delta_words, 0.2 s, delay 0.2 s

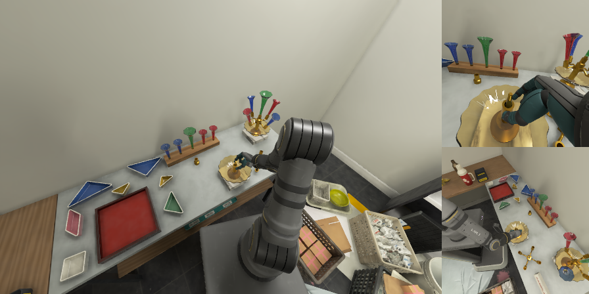R 97 649 441, -57 82 -7, -13 0 99, 18, tips 13 18 104, 13 61 106, 6 37 62. Camera 769, 2 76 65, 100 -3 0

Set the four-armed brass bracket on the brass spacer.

R right 29 up 32 away 9 cw 4 tipright 1 open 6t500496500i500504500m500500500
